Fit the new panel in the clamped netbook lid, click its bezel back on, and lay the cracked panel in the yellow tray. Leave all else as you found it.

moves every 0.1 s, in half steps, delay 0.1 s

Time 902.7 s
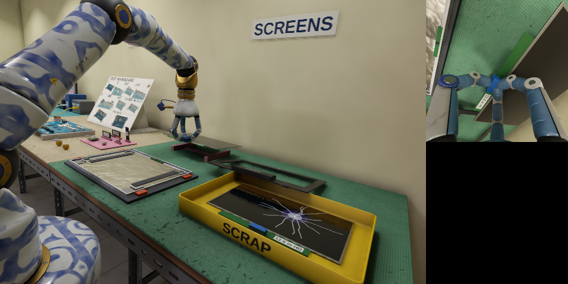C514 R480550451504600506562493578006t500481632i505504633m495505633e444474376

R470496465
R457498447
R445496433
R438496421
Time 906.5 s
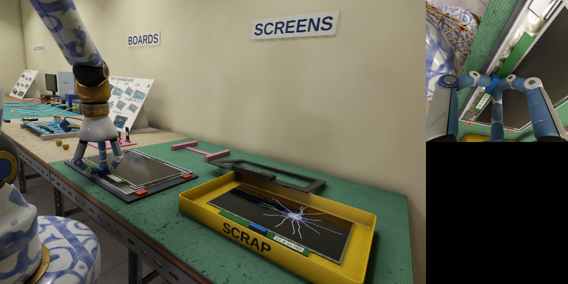C514 R433562392505600507562491578006t500481632i505504633m494504632e424448327

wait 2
R500502500t500516490i482489481m518489482
R501500498t500508495i494496491m506496491
R499498497t500500499i509504498m491504498
Rt500496500i515507500m486507500
Rt500495501m486506502
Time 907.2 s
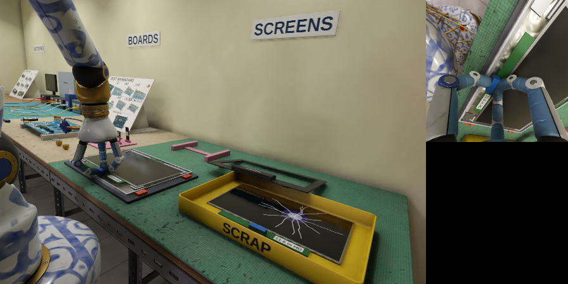C514 R433562392505600507562491578008t500481631i506505631m493505630e424448326

Rt500496501i510505502
R500498500t500498501i504502501
Rm499501500
hold
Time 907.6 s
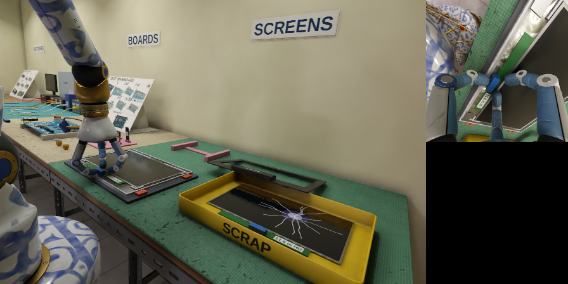C514 R433562392505600507562491578031t500476632i520512633m480511632e424448326

hold
Rt500501500
hold
R500498500
R500488500
R501474498t500497500i502501500m498501500
R506452499t500491500i507504500m493504500
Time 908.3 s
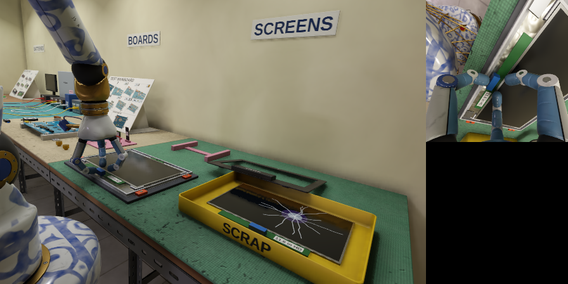C514 R433560392505600507562491578031t500477633i520512633m480512632e424448325

R513438501t500490502i509505503m491505503
R541444502
R569460503497500501500
R594480504496500502500m498501501
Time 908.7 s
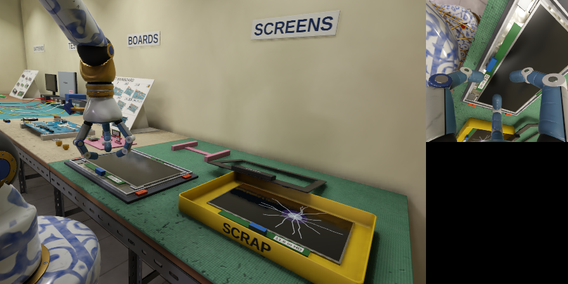C514 R438549392505600507562491578050t500467634i529516635m471516635e423448319

R607494506496500502500
R613500507496500502500
R614502505493502503500t500499501
R614502505493502503500
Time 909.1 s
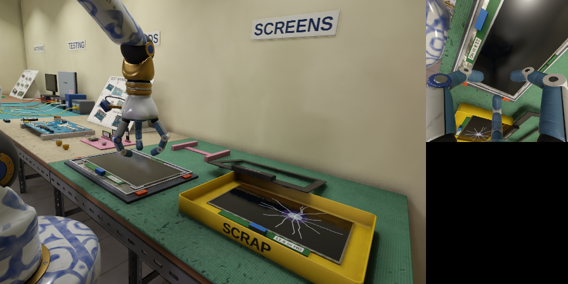C514 R460547393502600504562495578052t500466635i529517636m470517635e427448325

R614502505493500503500
R614502505493500503500
R614502505493500503500
R614502505495500504500
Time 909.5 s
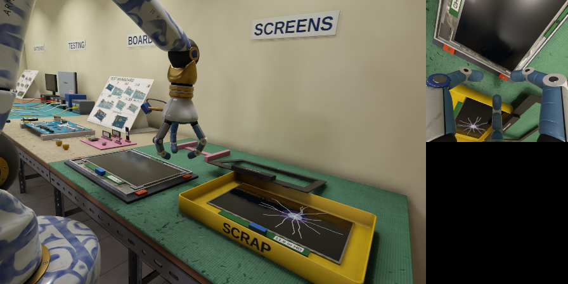C514 R483548394499600499563502578052t500466636i529517636m470517635e435451338

R614502505495500504500
R613504504495500504500
R612504506496500502500
R610502505497500501500
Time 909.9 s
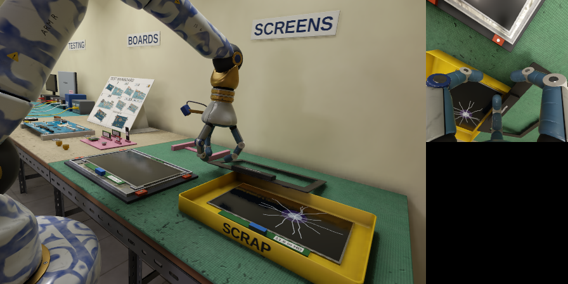C514 R507548395495600495562508578052t500466636i529517636m470517635e448459351

R606502505
R588502503
R566502504
R543500503
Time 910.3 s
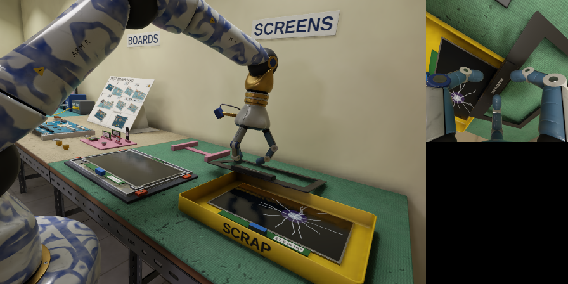C514 R527548396494600493562509578052t500466636i529517636m470517635e462469359

R527502503
R512500500
R504500500500500500500
hold
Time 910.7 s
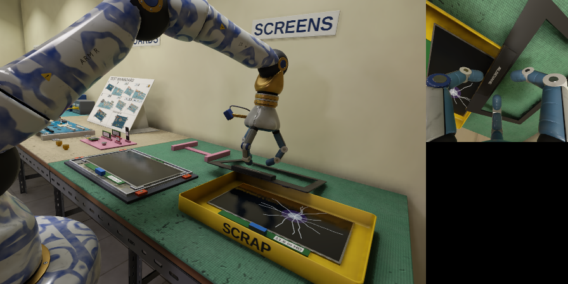C514 R532548396495600494562508578052t500466636i529517636m470517635e467473360

hold
hold
R498508499
R498516499499500497500
R499526502
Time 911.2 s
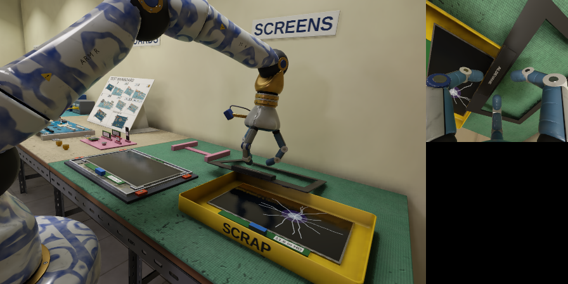C514 R532548396495600494562508578052t500466636i529517636m470517635e467473360

R499532502499500497500
R500528500499500497500
R498518499
R498508499
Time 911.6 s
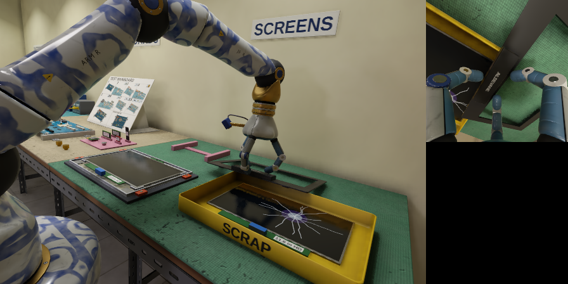C514 R532554396496600493562508578052t500466636i529517636m470517635e467474361

hold
hold
hold
R500504500t500506497i496498497m505497497
R500506500t500512497i491495497m510495497
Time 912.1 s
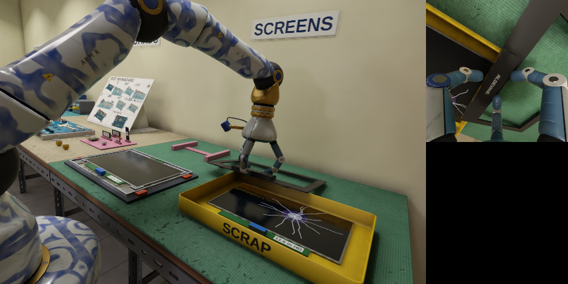C514 R532555396497600493562507578052t500466636i529517636m470517635e466474361

R500506500t500511498i491495498m510494498
Rt500498501i499499499m505497499
Rt500494501m505496499
Rt500504496i488492492m512492492
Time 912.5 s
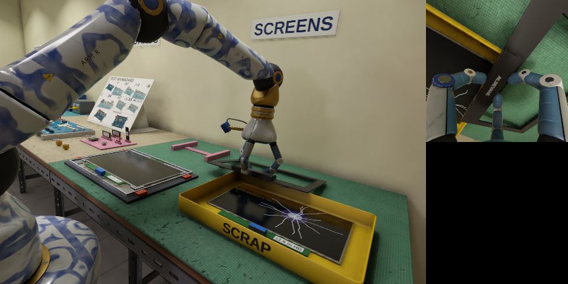C514 R532556396497600493562507578039t500472634i523515634m477515634e467474361

R500500500t500516491i477486483m521487483
Rt500524486i472484477m525485477
R500490500i480486483m519485482
R500480500t500527483i486484488m514484488
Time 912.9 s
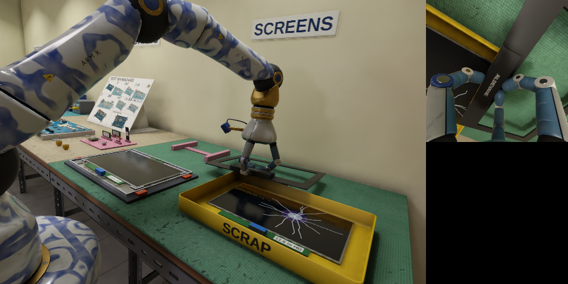C514 R532556396497600493562508578023t500470633i509511625m492511625e467474361

R500464500i488484490m511484491
R501456498t500526482i487483488m511482489
R501458498i487481484m511481485
R500468500
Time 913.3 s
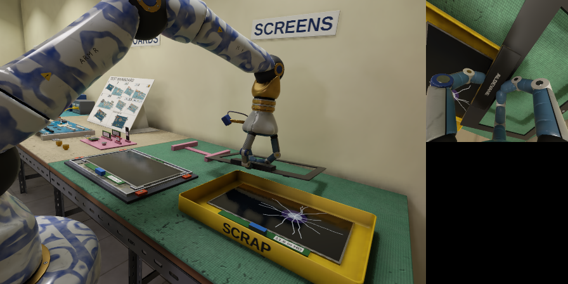C514 R532550396497600493562507578021t500471634i507512629m494512628e466473360

R500482500
hold
Ri488480483m511480484
hold
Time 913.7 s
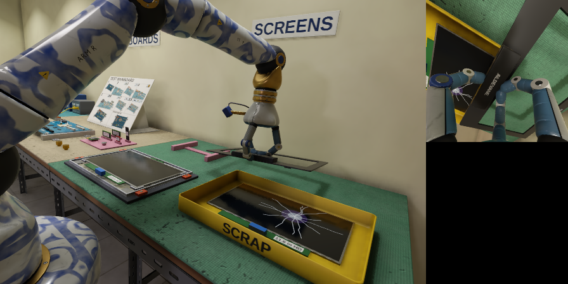C514 R532546396497600493562507578021t500470634i507511629m494511628e465472360

R497500501t500525482i489480484m510480485
R490500501
R477500500i490480484m509480486
R454498497501500498500
R431500497
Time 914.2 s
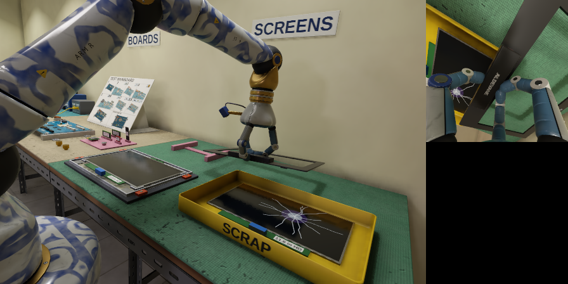C514 R529546396497600493562507578020t500470633i507510629m494510628e464471359

R411500496i491480485m508480487
R399500496502500501500
R393500494504502500500i492480486m507480488
R393500494504502500500
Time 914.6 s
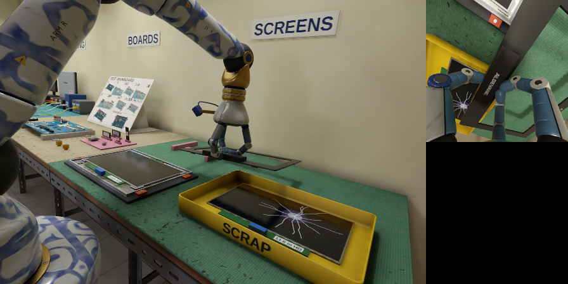C514 R510547395498600495562505578020t500469633i507510629m494510628e452461354

R391500493504502500500m505480488
R390502495506500501500i493480487m505480489
R391502493506500501500
R393500494506502501500t500526482i494480487m503480490
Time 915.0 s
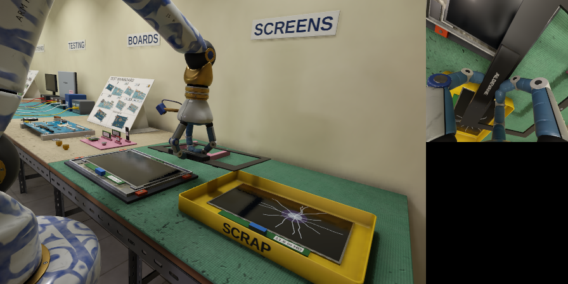C514 R487548394498600499563501578020t500469633i507510629m494510628e439453343

R390500495506502501500
R390502495506500501500
R390502495506500501500i495480488
R393502494506500501500
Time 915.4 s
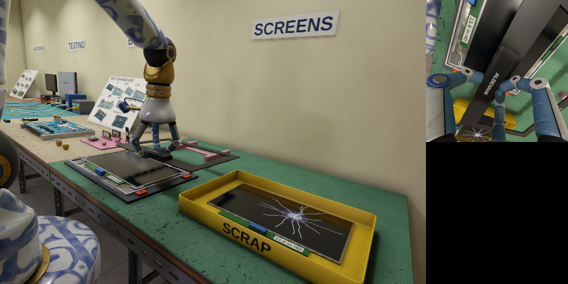C514 R464548393499600504564498577020t500469633i507509629m494509628e430449331

R390502495
R393504494503500502500
R405510497
R424518497
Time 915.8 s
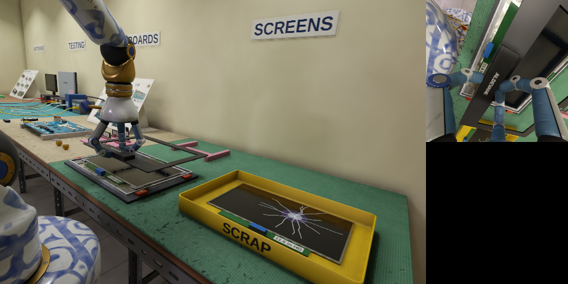C514 R442549392499600507564495577020t500469633i507509629m494509628e425448320

R453528499i496480488m502480491
R477534500
R494528501
R499518502
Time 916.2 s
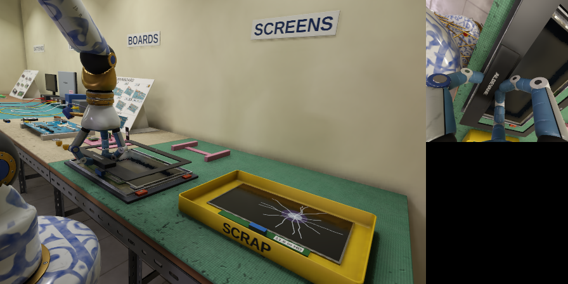C514 R433556392498600507564496577020t500468633i507509629m494509628e424448321

R500508500
hold
hold
hold
R503504502501502498500
